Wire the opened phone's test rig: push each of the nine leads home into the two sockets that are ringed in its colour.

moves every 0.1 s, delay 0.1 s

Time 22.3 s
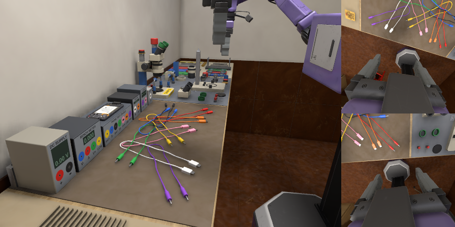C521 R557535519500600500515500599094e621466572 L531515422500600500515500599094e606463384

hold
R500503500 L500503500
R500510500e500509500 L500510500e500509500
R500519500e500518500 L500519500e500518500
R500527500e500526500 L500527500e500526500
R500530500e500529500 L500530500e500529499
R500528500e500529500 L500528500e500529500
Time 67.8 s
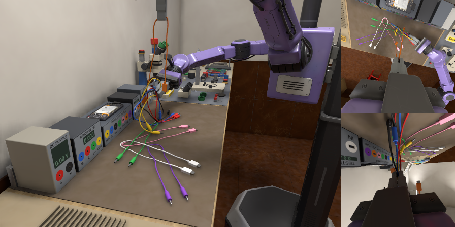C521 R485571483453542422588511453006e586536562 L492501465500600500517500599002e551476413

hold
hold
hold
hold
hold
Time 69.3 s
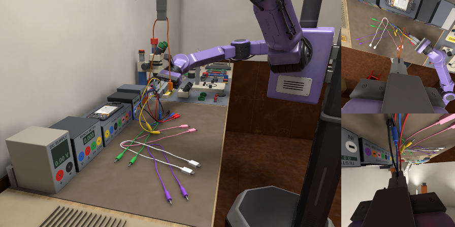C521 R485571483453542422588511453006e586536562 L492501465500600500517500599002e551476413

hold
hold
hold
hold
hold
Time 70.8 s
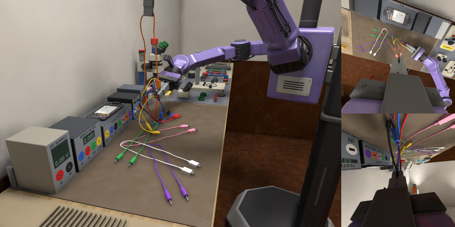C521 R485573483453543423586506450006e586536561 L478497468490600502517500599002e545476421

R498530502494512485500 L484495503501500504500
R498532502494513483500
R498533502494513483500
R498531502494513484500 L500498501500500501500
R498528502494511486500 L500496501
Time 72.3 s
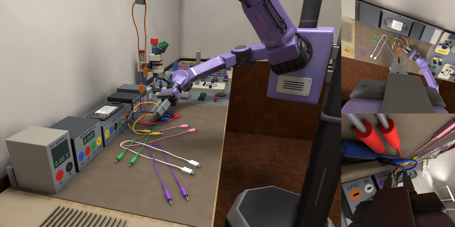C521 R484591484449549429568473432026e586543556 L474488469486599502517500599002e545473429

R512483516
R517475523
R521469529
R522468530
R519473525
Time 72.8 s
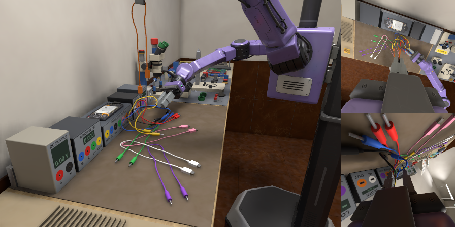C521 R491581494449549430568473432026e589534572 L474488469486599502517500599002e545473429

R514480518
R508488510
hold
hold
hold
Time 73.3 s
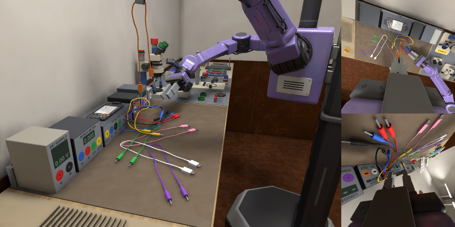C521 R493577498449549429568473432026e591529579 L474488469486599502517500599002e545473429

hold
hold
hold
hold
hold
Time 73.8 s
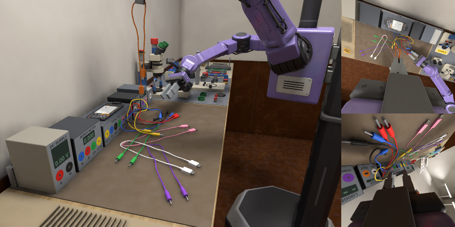C521 R493577498449549429568473432026e591529579 L474488469486599502517500599002e545473429

hold
hold
hold
hold
hold
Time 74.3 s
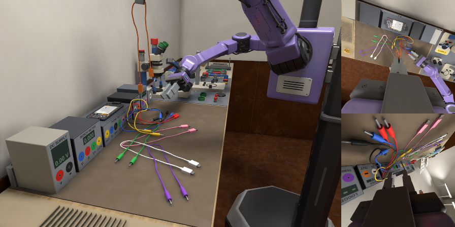C521 R493577498449549429568473432026e591529579 L474488469486599502517500599002e545473429

hold
hold
hold
hold
hold
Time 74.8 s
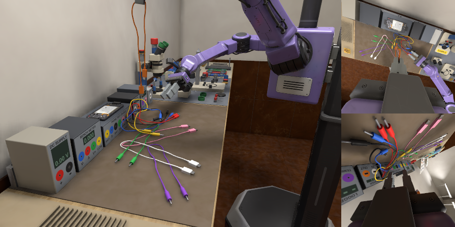C521 R493577498449549429568473432026e591529579 L474488469486599502517500599002e545473429

hold
hold
hold
hold
hold
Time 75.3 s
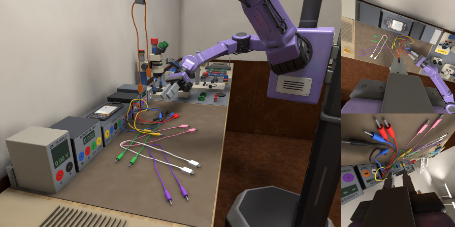C521 R493577498449549429568473432026e591529579 L474488469486599502517500599002e545473429

hold
hold
hold
hold
hold
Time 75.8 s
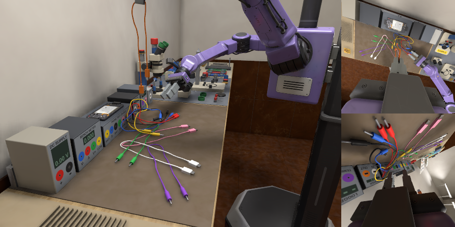C521 R493577498449549429568473432026e591529579 L474488469486599502517500599002e545473429

hold
hold
hold
hold
hold
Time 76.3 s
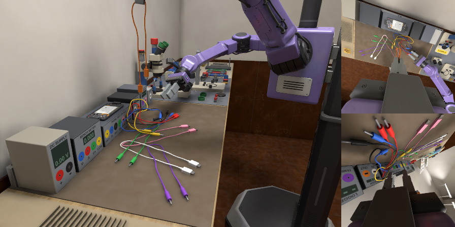C521 R493577498449549429568473432026e591529579 L474488469486599502517500599002e545473429

hold
hold
hold
hold
hold
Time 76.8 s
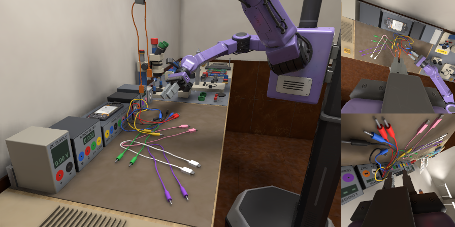C521 R493577498449549429568473432026e591529579 L474488469486599502517500599002e545473429

hold
hold
hold
hold
R501500500500500500540
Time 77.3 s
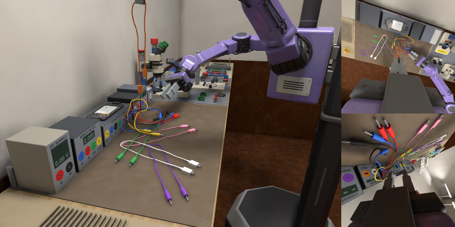C521 R493577498449549429568473432026e591529579 L474488469486599502517500599002e545473429

R502499502501499500540
R504498504502498501540
R511494512505493502529
R520490520509487503500
R534483534515477505500
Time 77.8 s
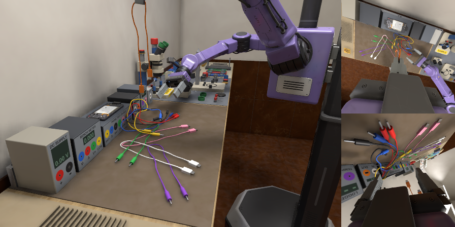C521 R496576500452552429573477435094e592528582 L474488469486599502517500599002e545473429

R546477547520469507500e521472534 L501499501
R557471559525461509500e528463537 L502499502
R565468568529456510500e532456535 L504499504
R570466574531452511500e535451530 L509500510500499500500
R571465577532451511500 L515500518500498499500
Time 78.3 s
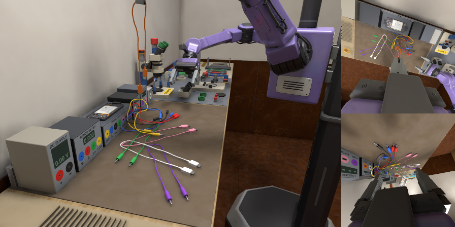C521 R517566523480571433597504475094e603514596 L475488470486599502517500599002e545473429

R571463579533450511500 L525500532500496498500
R570463580533450510500 L536499546500495497500e511488514
R569462582533450510500 L549499562500493496500e515483521
R568463581533451510500 L560501575500492495500e519481529
R563464577531454510500 L568506586500490495500e522480538
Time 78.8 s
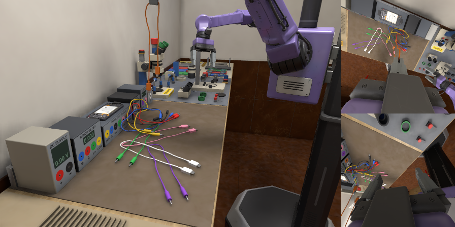C521 R544552554501594465588515544094e622494603 L489488488490599501509500600002e550468434

R557467571529458509500 L573514592500490495500e522483544
R547472559524465507500 L574528593500489494500e520487544
R536478546519473504500 L571543590501490494500e516492543
R523486530513482502500 L563555580501491495500e512496538
R512492517508489501500 L553561568501492496500e508500534
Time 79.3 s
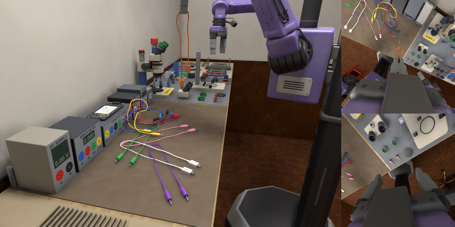C521 R562541576500600496558503581094e641485606 L518500523496600499495501600002e558463451

R505496508 L541557552501494496500
R502498503 L530549538501496497500
L519538523
L511533512501499499500
L505536499501499499500
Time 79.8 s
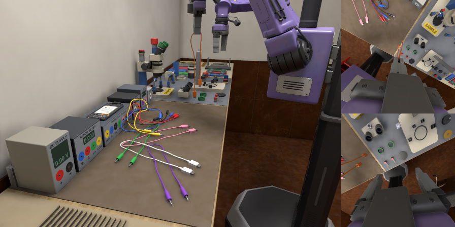C521 R564540578500600500554500584094e643484605 L530518539500600499490501599002e559464460

L503545487501499497500e489503485
L503556469501500495500e483504470
L504565452501500492500e478507456
L506570436502500489500e475511445
L508573427502500486500e474517439
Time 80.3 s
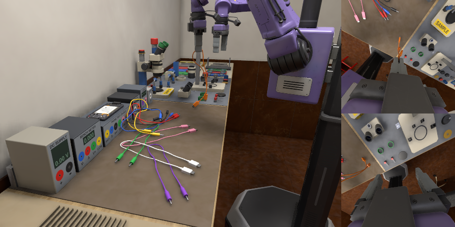C521 R564540578500600500554500584094e643484605 L531540527507600501489500599002e553465449

L510573423502500486500e475522437
L511574421501500487500e478527439
L511574421500500490500e483529441
L511574421e489530444
L510573422500501497500
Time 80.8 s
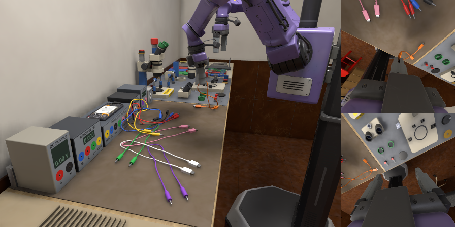C521 R564540578500600500554500584094e643484606 L534570496523597503488499599002e544476424

L510572422
L510568426e503526457
L509560431e506522465
L507546446
L504531461e505504490
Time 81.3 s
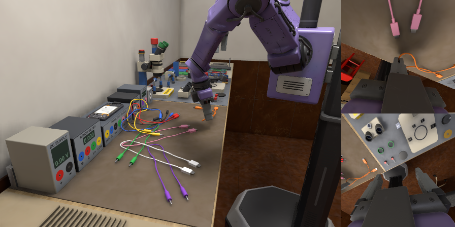C521 R564540578500600500554500584094e643484605 L538596468525597504489499599002e545486407

L501516478e502496502
L499507489498500501512e501492507
Le500493507
hold
L499500499
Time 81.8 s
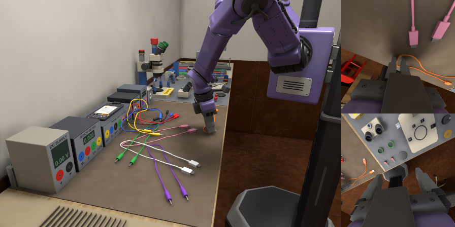C521 R564540578500600500554500584094e643484605 L538600462524597502490500599014e545485408

L499499499
L498494500e504495502
L497487501e508488504
L495474501500500499500e518468521
L493463501e531443553
L490455502e546429587
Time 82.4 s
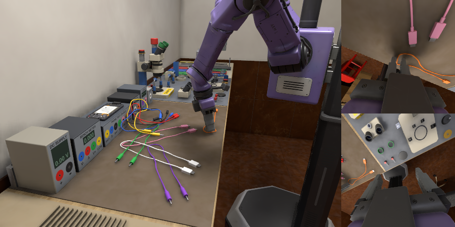C521 R564540578500600500554500584094e643484605 L537594462525597502490500599014e550476413

L489453504e556434607
L489458506e554454602
L491471505501500501500e539476573
L494484503e522490541
Le509497517
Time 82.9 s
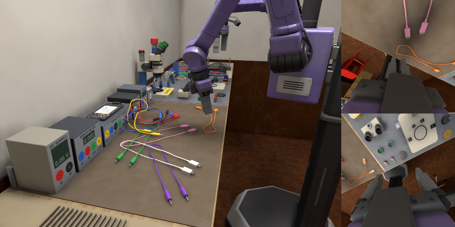C521 R564540578500600500554500584094e643484605 L534579463524597502490501599014e568458447

hold
hold
hold
L499500500500502500510
L497501499500507501500
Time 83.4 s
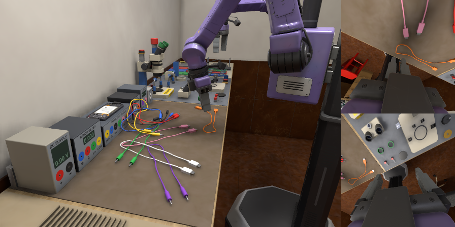C521 R564540578500600500554500584094e643484605 L533578463524597502490500599014e569458448

L491501498500518501500
L485502498500531502500
L479502497501542502500
L475502497501550503500
L474502495501554503500
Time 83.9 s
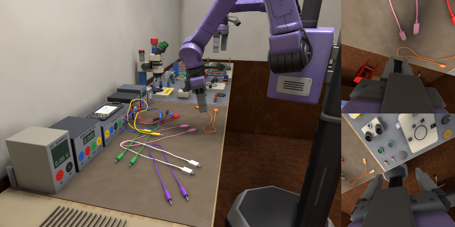C521 R564540578500600500554500584094e643484605 L528579463522597495523500597024e564460447

L473502495502555503500
L473502495502555503500
L473503496503555503500
L472503496503556503500
L472503496503556502500
